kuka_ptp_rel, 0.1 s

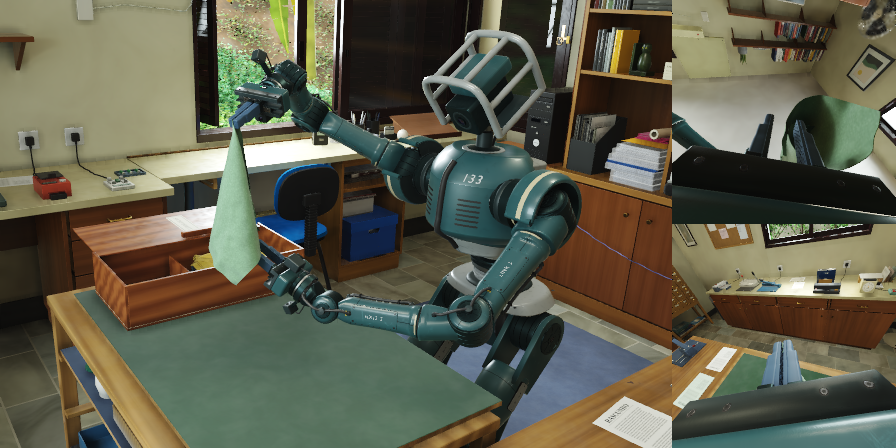R joints 123 44 -89 90 83 -51 -153, 610 -147 515, 85 39 -36, 44 -89 7, 2. L joints 54 10 -72 71 42 30 12, 570 -140 231, 41 -78 47, 88 47 1, 29. Torso joints 348. Base. Camera 1230 1089 764, -55 -77 -32, -82 57 3

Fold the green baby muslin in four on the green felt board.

R: GRIP(0.0)
L: PTP_REL {A1 -1.34, A2 -1.50, A3 1.75, A4 -0.08, A5 2.18, A6 -1.33, A7 -4.99}
